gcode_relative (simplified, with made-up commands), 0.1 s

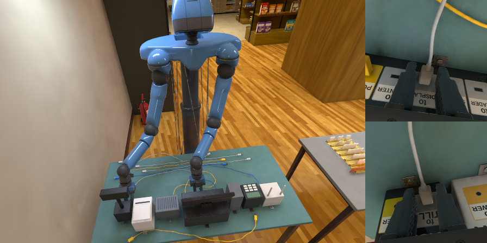R 577 -498 52, 37 0 -93, 1 100 0, 28. L 582 -57 50, 37 0 -93, 1 100 0, 28. Base. Camera 1206 -175 1195, -76 6 -64, 11 99 -5

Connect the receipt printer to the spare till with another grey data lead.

T1 G91 G1 X-3.5 Y-0.1 Z7.3
T2 G91 G1 X-3.8 Y-0.2 Z7.5
